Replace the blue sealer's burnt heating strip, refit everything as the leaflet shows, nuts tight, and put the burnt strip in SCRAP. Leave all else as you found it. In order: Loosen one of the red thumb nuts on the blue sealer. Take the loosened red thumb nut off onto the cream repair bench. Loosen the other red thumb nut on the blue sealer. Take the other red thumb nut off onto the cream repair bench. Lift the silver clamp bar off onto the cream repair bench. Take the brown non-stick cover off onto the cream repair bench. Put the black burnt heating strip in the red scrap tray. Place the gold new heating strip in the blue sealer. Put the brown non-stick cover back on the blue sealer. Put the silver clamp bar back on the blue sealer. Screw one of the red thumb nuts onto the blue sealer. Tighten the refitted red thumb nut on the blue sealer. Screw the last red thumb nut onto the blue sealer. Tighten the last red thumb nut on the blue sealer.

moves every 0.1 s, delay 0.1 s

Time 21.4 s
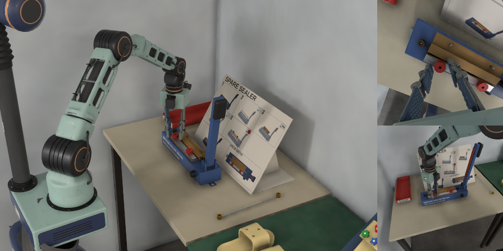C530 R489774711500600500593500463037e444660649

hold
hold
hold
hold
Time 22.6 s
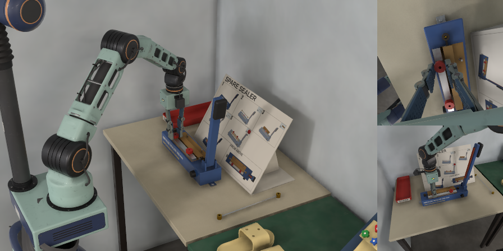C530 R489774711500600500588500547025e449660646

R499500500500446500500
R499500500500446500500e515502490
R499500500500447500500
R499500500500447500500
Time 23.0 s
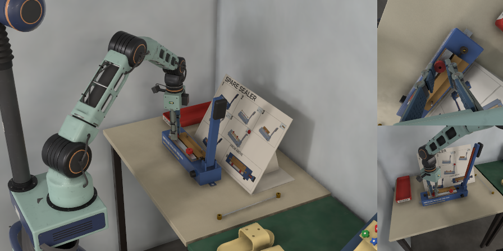C530 R489774711500600500526500597025e455660642

R499500499500447500500
R499500499499446500500
R499500499499447500500
R500500499499447500500e516506491
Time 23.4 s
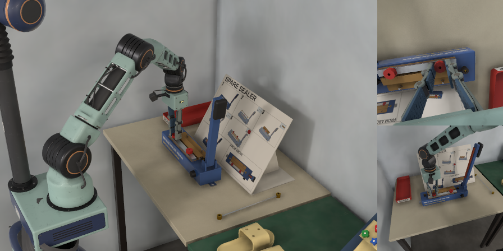C530 R489774711500600500439500579025e461662639

R500500499499447500500
R500500499499446500500
R500500499499447500500
R500500498499447499500
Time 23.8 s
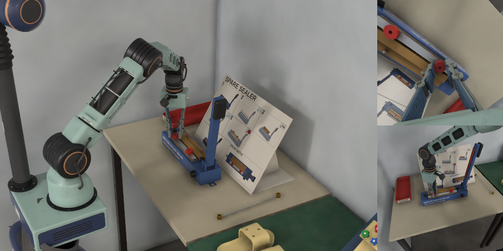C530 R489774711500600501400500509025e467664635

R501500498499448499500
R501500499499447499500e514510493
R501500499499446499500
R501500499500447500500
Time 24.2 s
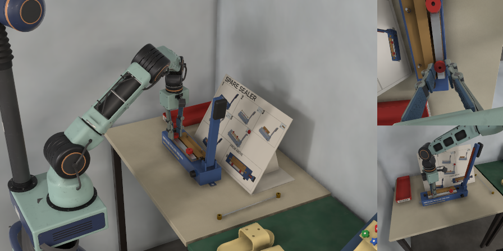C530 R489774711500600500425500434025e473668632

R502500499500447500500
R502500499500446499500
R502500499500446499500
R502500499500447499500e513513494
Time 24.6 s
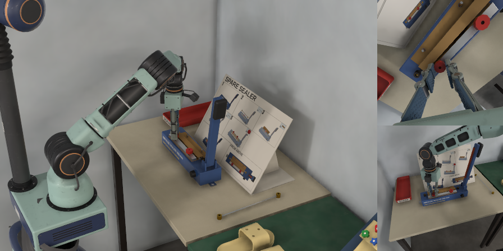C530 R488774711500600500497500400025e478672630

R502500500500447499500
R502500500500447499500
R502500500500447499500
R502500500499447499500
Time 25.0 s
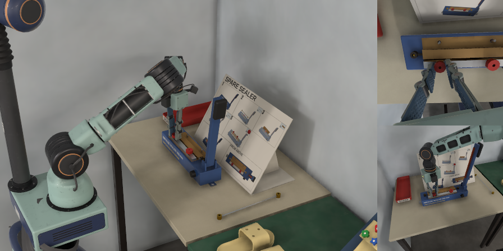C530 R488774711500600500570500429025e483677627

R502500500499447499500e510514497
R502500500500461499500
R502500500500483500500
hold
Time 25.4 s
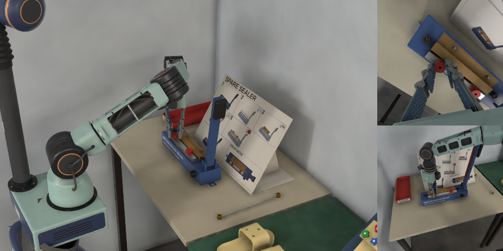C530 R489774711500600500599500487025e486682625

hold
R501500500500501499511
hold
hold
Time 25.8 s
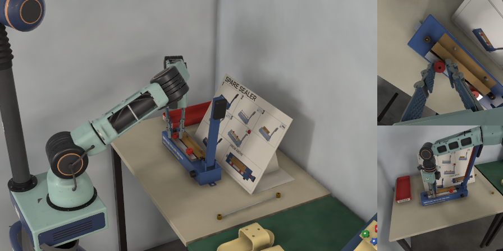C530 R489774711500600500599499488031e486682625

hold
R500500501500505500500
R500501500500525501500
R500500500501544501500
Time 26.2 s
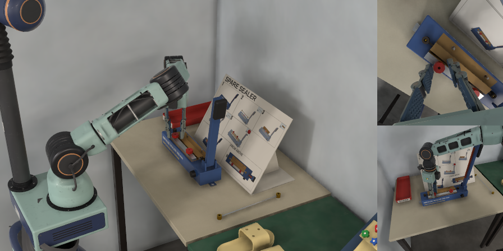C530 R489774711500600500598500479036e486682626

R500500500501552500500
R499500500500553500500e491489504
R499500500500553500500
R500500500500553500500
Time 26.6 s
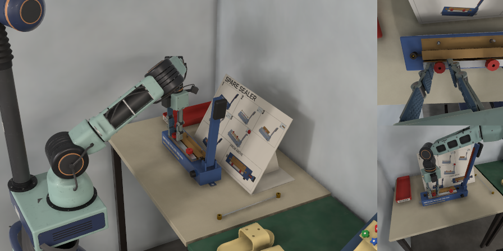C530 R489774711500600500562500422036e483677627

R500500500500553501500
R500500500501553500500
R500499500501554500500e490490504
R500499500500554500500
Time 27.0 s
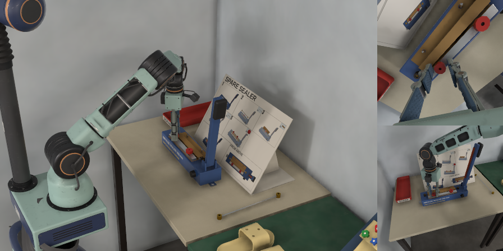C530 R489774711500600500486500401036e478672629

R500500500500553501500
R499500500500552500500
R500500500500553500500
R500500501501554500500
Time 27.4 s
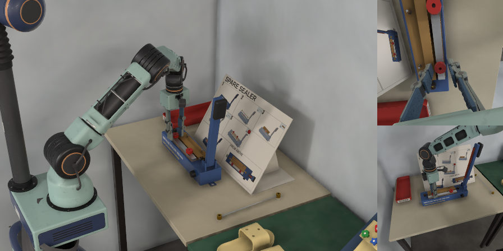C530 R489774711500600500413500451036e472668632

R500500500501554500500
R500500499500554501500e490494506
R500500500500553501500
R500500500500553500500
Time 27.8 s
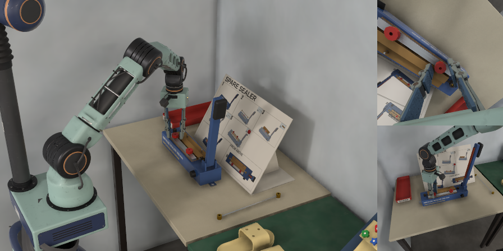C530 R489774711500600500405500531036e467664635

R499500500500553500500
R500500500500553500500
R501500500500552500500
R500499500501554500500e489496505
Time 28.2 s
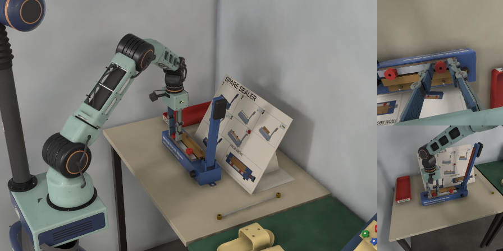C530 R489774711500600500457500590036e461662639

R500500500501553500500
R500501500500553500500
R499500500500553500500
R499499500500553500500
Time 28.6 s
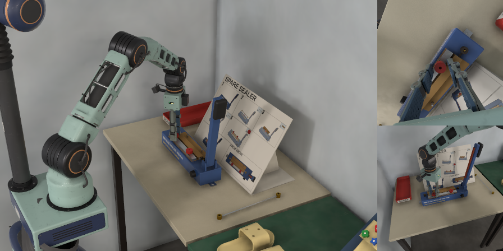C530 R489774711500600500537500593036e456661642

R500500500500553500500
R500500500500553500500
R500500500500553500500
R500500500501553500500e489500506
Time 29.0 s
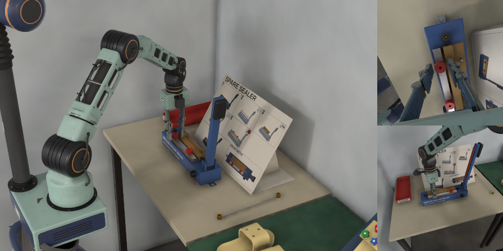C530 R489774711500600500588500547036e449660646

R500501500500554500500
R500500500500548500500
R499500500500528500500
R500500500500509500500
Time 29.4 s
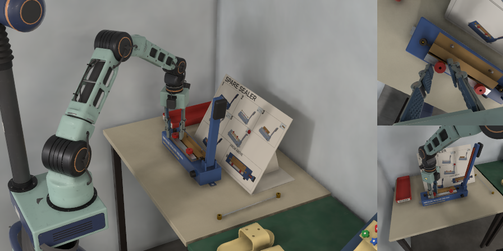C530 R489774711500600500594500465036e444660649

hold
hold
R500500500500499499464
hold
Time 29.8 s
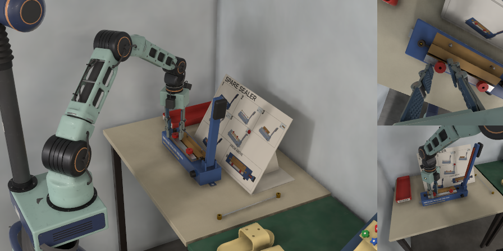C530 R489774711500600500593500462036e444660649

R500500500500500500500
hold
hold
hold
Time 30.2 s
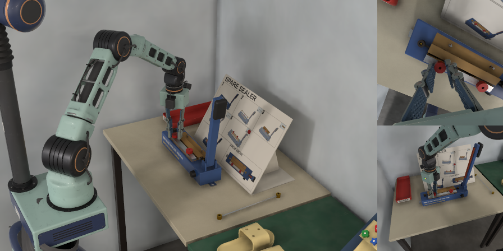C530 R489774711500600500593500463025e443660649

R500500500500495500500
R500500500500475500500
R500500500500456500500
R500500500499448500500
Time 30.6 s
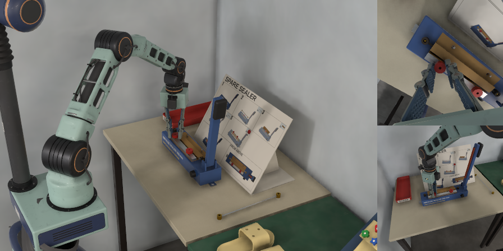C530 R489774711500600500599500488025e444660649

R500500500499447500500e515500491
R500500500500446500500
R500500500500446500500
R500500500500447500500
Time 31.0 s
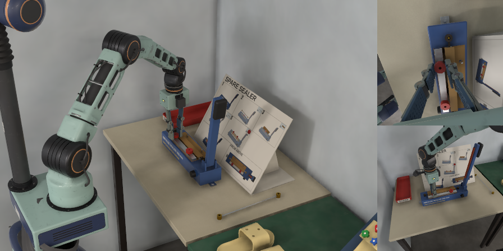C530 R489774711500600500583500556025e450660645

R500500500500447500500
R500500500500446500500
R500500500499446500500
R500500499499447500500e516504491
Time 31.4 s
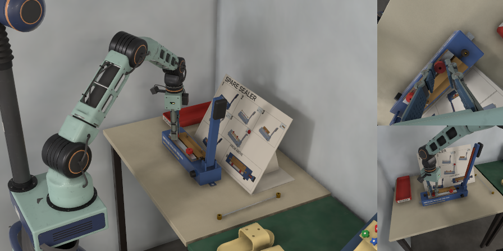C530 R489774711500600500506500600025e456661642

R500500499499447500500
R500500499499448500500
R500500499499447500500
R500500499499447500500
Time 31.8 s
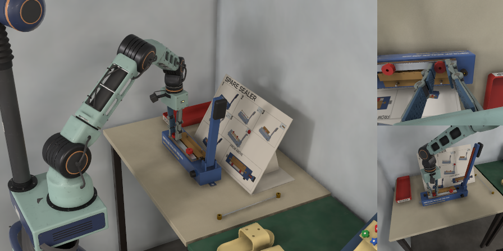C530 R489774711500600500432500573025e462662638

R500500499499446500500
R500500499499447500500
R500500499499448499500e515508492
R501500499499447499500
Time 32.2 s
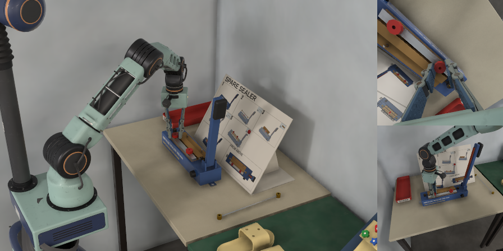C530 R489774711500600500400500510025e468665635

R501500499500447500500
R501500499500447500500
R501500499499447499500
R501500499499447499500
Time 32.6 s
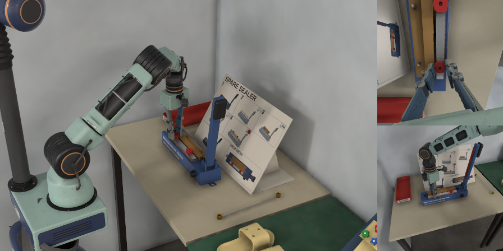C530 R489774711500600500432500427025e474669632

R501500499500447499500
R501500499500447500500e513512493
R501500499499447500500
R502500499500446499500
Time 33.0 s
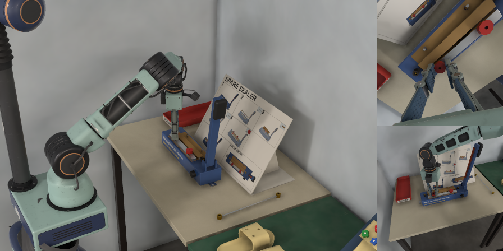C530 R489774711500600500507500400025e479673629

R502500499500447499500
R502500500499447499500e511514496
R501500500499447499500
R501500500500447500500
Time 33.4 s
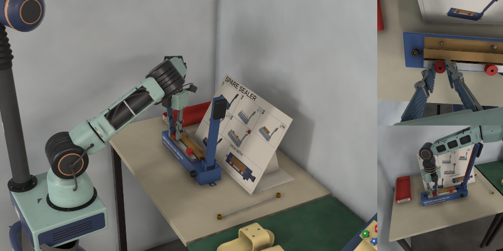C530 R489774711500600500571500429025e483678627

R501499500500452500500
R501496500500472500500
R501494500
R501495500500499500500
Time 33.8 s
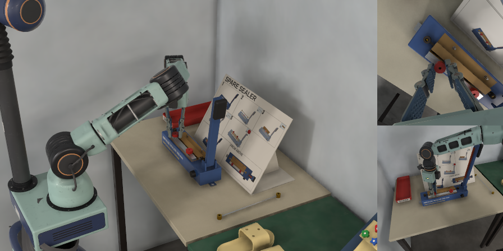C530 R489773711500600500599500487025e486682625

hold
hold
hold
R499499500500501500500
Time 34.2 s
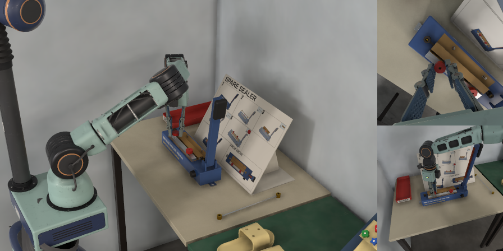C530 R489772711500600500599500487025e486681625

R500495499500504500500
R500490498500510500500
R499488493500520500500
R498489488500529500500e496486490
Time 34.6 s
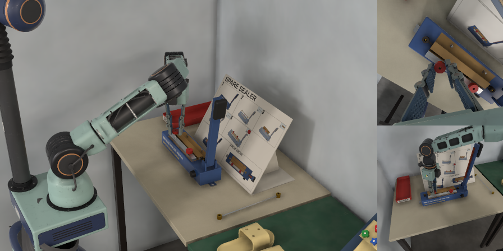C530 R489769710500600500597500476025e485679625

R497492482500536500500e496483485
R497495477500541501500
R497497472500542501500
R496499470500542501500
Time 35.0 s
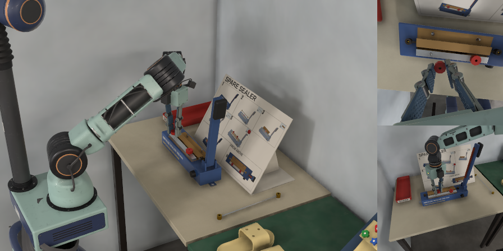C530 R488766701500600501569500427025e483671618

R496499469500544501500
R496499469500544501500
R496500470499544501500
R496501470499543501500
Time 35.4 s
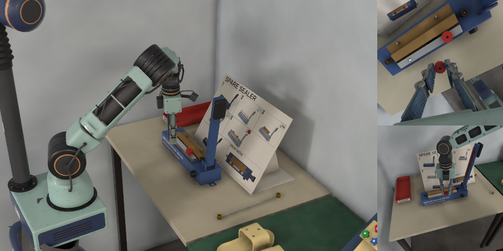C530 R486766688500600501509501400025e476659609

R496503472500543500500e482481488
R497505475500543500500
R497510479500543501500
R498514483500543501500
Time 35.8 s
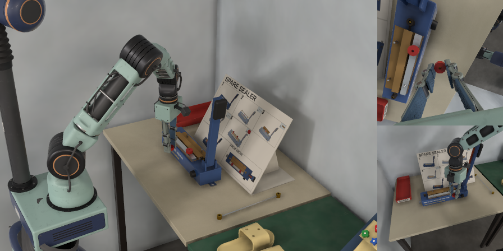C530 R484768676500600501445501416025e468650604

R498518488500544500500
R499521492500543500500
R499526495500543500500
R500528498500542500500
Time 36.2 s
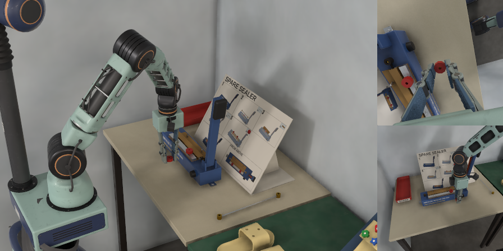C530 R484776671500600500405500468025e463648607

R500528500500540500500
R500524501500535500500
R500518500501527500500
R500513500501519500500
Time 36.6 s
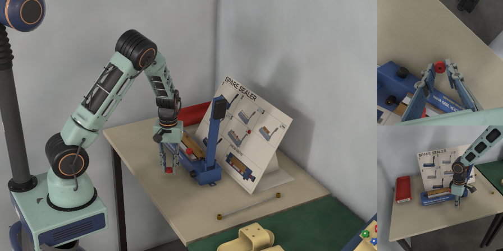C530 R484787671500600500402500520025e464651616

R500510500500510500500
R500507500
hold
hold
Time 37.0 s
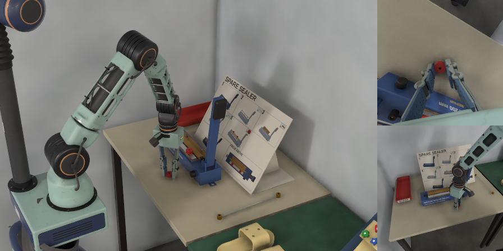C530 R484792671500600500407500537025e464653620

R500501500500500500519
hold
hold
R499501500
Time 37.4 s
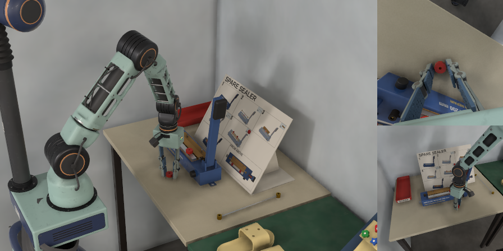C530 R484792671500600500407500537038e464653620

hold
hold
R499499500
R499491500
R500482500500503500500
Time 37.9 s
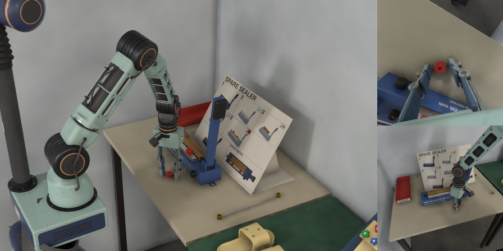C530 R483792671500600500407500537044e464652620

R501479500500515500500
R501480500500528500500e487489494
R500478500500538500500
R500476500500543500500
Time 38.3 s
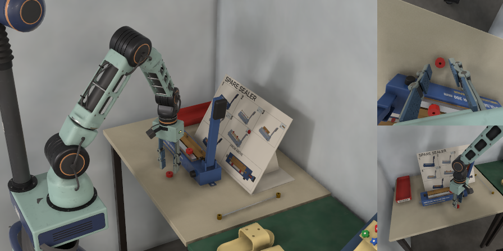C530 R483783671500600500418500557044e459648617

R500475500500546500500
R501476501500547500500
R503478502500546501500
R505480503500546501500
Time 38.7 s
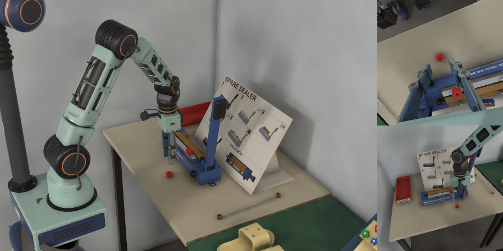C530 R484772671501600500473500596044e450642616

R508483505500547500500
R509487507500546500500
R512491509500545500500
R515493510500546500500
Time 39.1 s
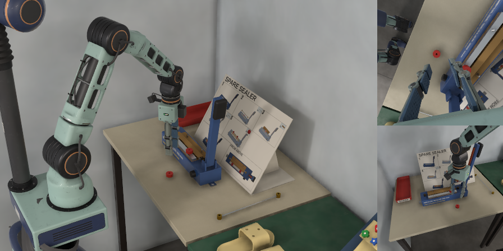C530 R487765673500600500543500590044e445641618

R518496512501546500500
R519499514501547499500e507508514
R518503513500547499500
R517506512500547500500
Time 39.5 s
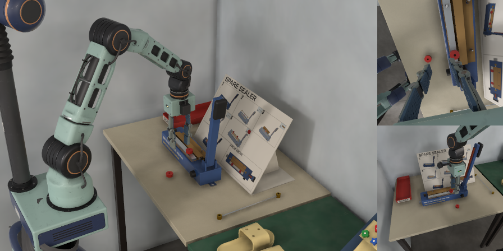C530 R493763677500600500587500549044e446644623

R514508511501546500500
R511510508500544500500
R507512505500539499500
R504513503500531499500
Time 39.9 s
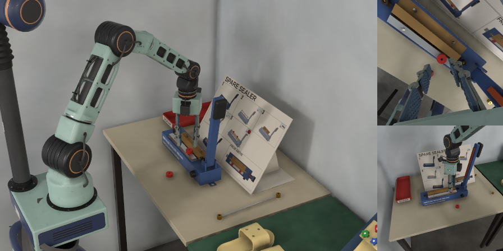C530 R501766683499600500596501472044e448648632

R502512501501519500500
R501510501501510500500
R500510500e497504507
R499510500e496504508
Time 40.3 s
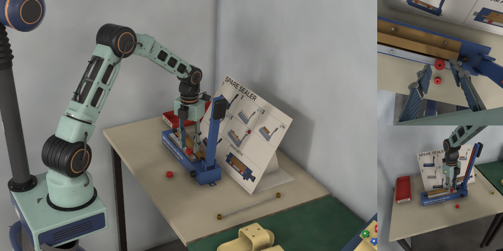C530 R502771684500600500581500442044e448651636

hold
hold
hold
R500500500
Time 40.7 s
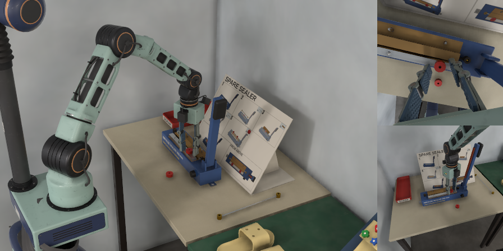C530 R502774684500600500581500442044e447652638

R500500500500500500460
R500500500500500500460
R500500500500500500460
R500500500500500500464
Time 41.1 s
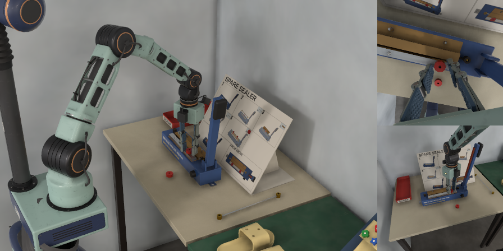C530 R502774684500600500581500442029e447652638

hold
hold
R500500500500496500500
R500500500500477500500
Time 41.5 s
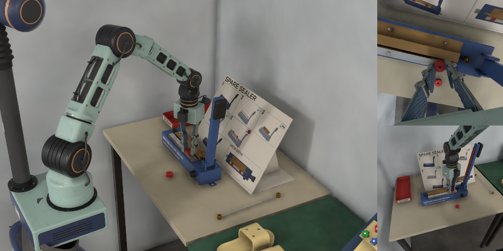C530 R502774684500600500582500442025e447652638

R500500500500457500500
R500500500500449500500
R500500500500447499500
R500500500500446499500
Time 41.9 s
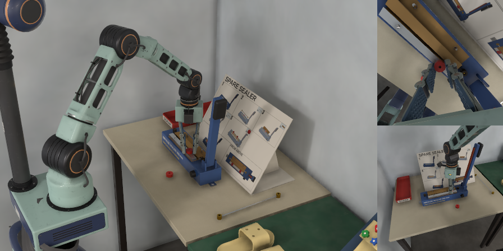C530 R502774683500600500600500502024e450652635

R500500500500447500500
R499500500500447500500
R499500500499446500500e514501488
R499500500499447500500
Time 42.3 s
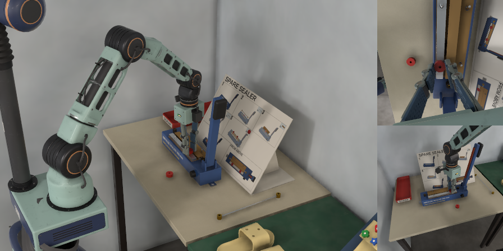C530 R502774684501600500567499574024e455652630

R499500500500447501500
R499500499500447501500
R499500499499446501500
R499500499499446500500
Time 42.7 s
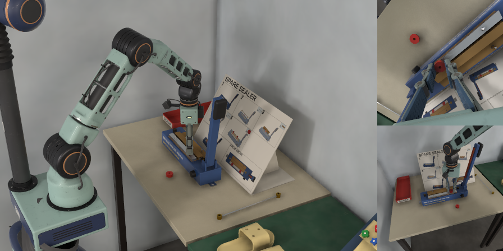C530 R502774684501600501492500600024e460652625

R499500499499447500500
R499500499499447500500
R500500499499447500500e515506488
R500500498499447500500
